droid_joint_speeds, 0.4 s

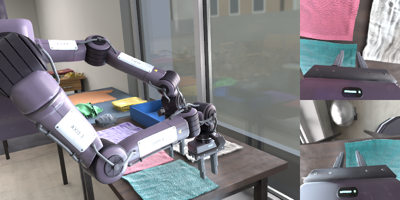R joints 29 -5 -11 69 -4 -93 -74, 600 -112 51, 7 1 -100, -100 1 -7, 36. L joints 88 4 -127 51 -57 21 53, 599 87 51, 0 -3 -100, 100 0 0, 38. Torso joints 787. Base. Camera 57 -850 544, 42 87 -25, 89 -45 -8

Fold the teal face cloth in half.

[0.10, -0.03, 0.05, -0.33, -0.01, 0.07, -0.02, 0.65, -0.20, -0.12, 0.03, -0.27, -0.03, -0.07, -0.11, 0.66, -0.001, 0.000, 0.000, 0.000]
